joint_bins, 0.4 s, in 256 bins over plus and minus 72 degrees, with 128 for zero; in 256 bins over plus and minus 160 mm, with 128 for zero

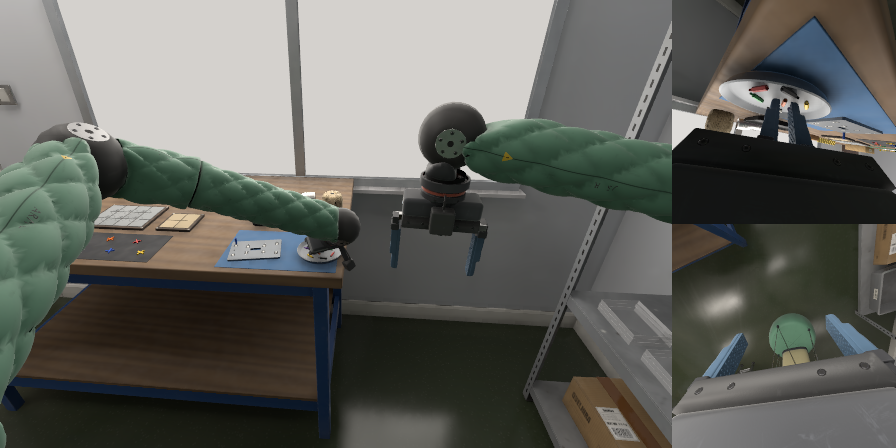R joints 96 36 -81 118 -81 99 -98, 639 -50 230, 0 0 -100, 0 -100 0, 110. L joints 102 29 -124 91 53 -73 -68, 964 225 20, 56 43 -71, -60 80 0, 13. Torso joints 617. Camera 155 17 552, 86 17 -47, 19 -98 0

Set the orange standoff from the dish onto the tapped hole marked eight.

128 128 128 128 128 128 128 255 128 128 128 128 128 128 128 1 128
